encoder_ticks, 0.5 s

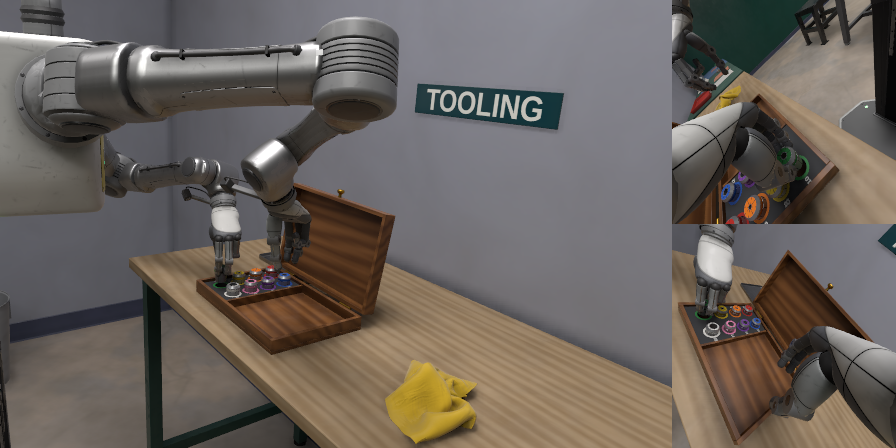R joints 84 66 -96 132 -136 46 -113, 455 -130 175, 0 0 -100, 79 62 0, 46, tips 14 20 134, 26 82 135, 7 82 135, -11 43 71. L joints 20 49 -41 132 71 -72 -33, 409 138 72, 0 0 -100, 12 99 0, 24, tips 15 -29 134, 25 -69 135, 6 -70 135, -11 -47 60. Torso joints 842. Base. Camera 22 -1076 534, 49 84 -26, 87 -49 7
3001,2799,955,3554,506,2575,759,46,14,20,134,26,82,135,7,82,135,-11,43,71,2274,2601,1580,3549,2855,1224,1673,24,15,-29,134,25,-69,135,6,-70,135,-11,-47,60,842,0,0,2048

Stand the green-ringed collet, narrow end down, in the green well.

3000,2798,955,3553,505,2575,759,46,14,20,134,26,82,135,7,82,135,-11,44,71,2267,2598,1573,3532,2849,1234,1654,9,14,-54,126,24,-56,132,6,-58,131,-11,-46,60,842,0,0,2048
